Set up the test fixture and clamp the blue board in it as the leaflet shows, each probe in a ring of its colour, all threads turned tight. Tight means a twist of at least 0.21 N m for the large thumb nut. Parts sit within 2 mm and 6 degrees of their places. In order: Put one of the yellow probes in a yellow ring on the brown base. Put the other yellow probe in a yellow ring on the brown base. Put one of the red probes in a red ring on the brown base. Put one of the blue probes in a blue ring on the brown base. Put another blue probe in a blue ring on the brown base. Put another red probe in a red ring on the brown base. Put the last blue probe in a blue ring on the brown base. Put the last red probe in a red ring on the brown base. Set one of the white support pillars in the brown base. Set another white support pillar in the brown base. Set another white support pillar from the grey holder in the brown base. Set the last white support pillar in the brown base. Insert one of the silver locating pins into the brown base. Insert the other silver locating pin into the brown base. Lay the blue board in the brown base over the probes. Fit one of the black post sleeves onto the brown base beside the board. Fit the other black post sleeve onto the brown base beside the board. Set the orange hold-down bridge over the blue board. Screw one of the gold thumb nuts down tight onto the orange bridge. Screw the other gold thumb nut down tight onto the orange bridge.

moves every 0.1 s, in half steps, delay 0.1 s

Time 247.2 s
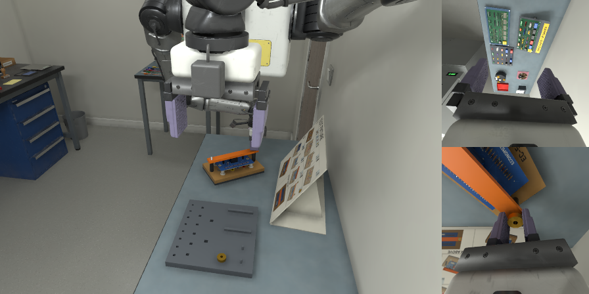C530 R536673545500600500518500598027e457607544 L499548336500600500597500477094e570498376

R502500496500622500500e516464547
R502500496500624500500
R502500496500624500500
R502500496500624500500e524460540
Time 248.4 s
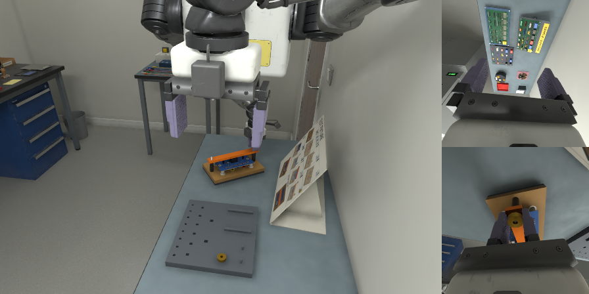C530 R536673545500600500530500404026e472581568 L499548336500600500597500477094e570498377

hold
hold
R501500498500500500510
R501500498500500500508
hold
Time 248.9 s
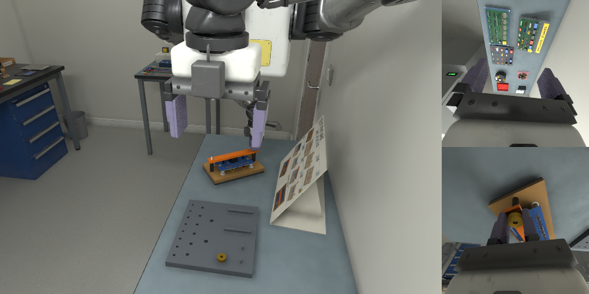C530 R536673545500600500517500401026e474580569 L499548336500600500597500477094e570498377

hold
hold
hold
R502500501500472500500e478526486
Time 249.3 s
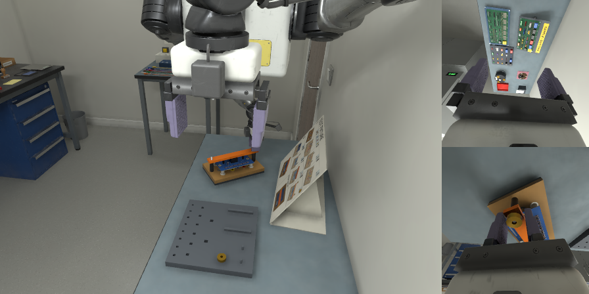C530 R536673544500600500516500401034e474580569 L499548336500600500597500477094e570498376

R502500501500424500500e459550474
R498502499500390500500
R499500502500378500500e462546469
R499500502500376500500
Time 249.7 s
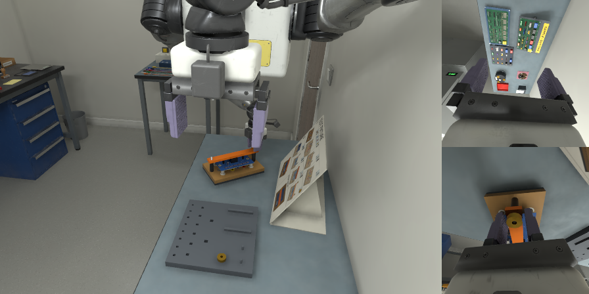C530 R536673544500600500559500419034e468587565 L499548336500600500597500477094e570498377

R498502499500376500500
R500500500502378501500e474544459
R500500500502382501500
R499502497500382500500e482532466
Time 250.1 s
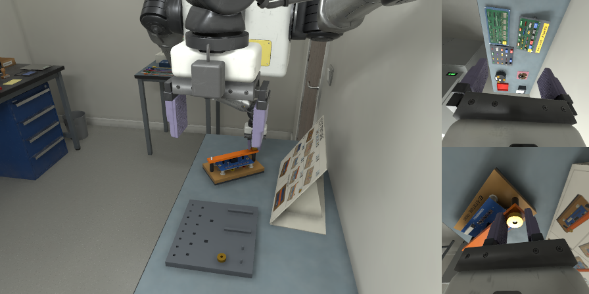C530 R536673545500600500600500495034e461596557 L499548336500600500597500477094e570498376

R500500500501380498500
R499500502501378498500
R500500500500378500500e485538447
R501500498500378500500
